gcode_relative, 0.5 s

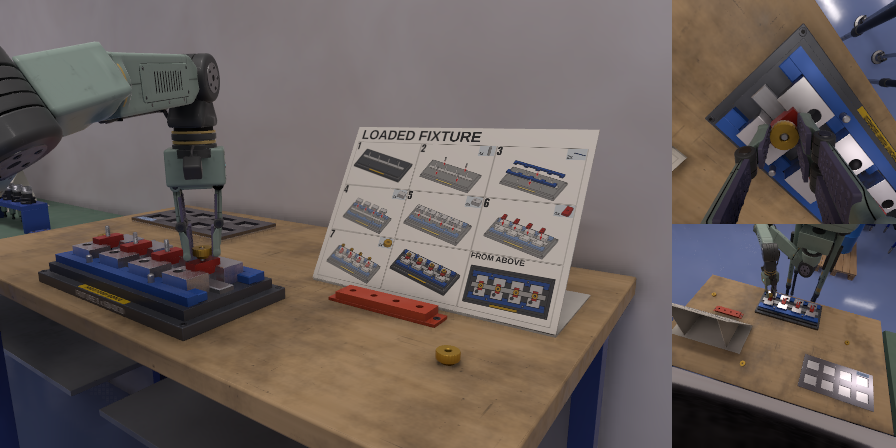R 522 -155 961, 0 0 -100, -80 60 0, 28. Base. Camera 82 -832 1164, 72 66 -22, 67 -74 -2

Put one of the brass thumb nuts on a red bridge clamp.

G91 G1 X0.0 Y-0.4 Z-0.2 A-0.1 B0.0 C28.5 S38.0
